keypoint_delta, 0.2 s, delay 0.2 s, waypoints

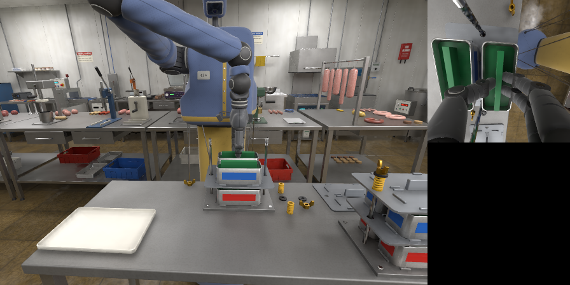R 90 305 804, -1 100 4, 7 -4 100, 8, tips 0 -16 176, 15 14 178, -15 14 178. Base. Camera 485, -1 31 95, 100 2 0

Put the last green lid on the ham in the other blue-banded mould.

R500485502500500485501500507t500494500i500507500m500507500 B500500500
